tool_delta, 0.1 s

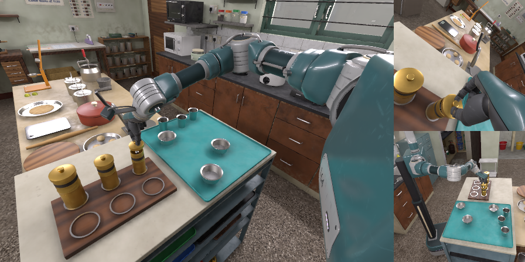R -194 391 513, 0 100 0, -64 0 77, 4, tips 15 31 125, 16 57 126, 7 44 67, -10 41 60, -21 40 54. Base. Camera 559, 3 56 83, 100 -5 0

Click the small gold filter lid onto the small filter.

R500501502500501500496t500505499i501493498m500500499r500500500l500500500 B500500500
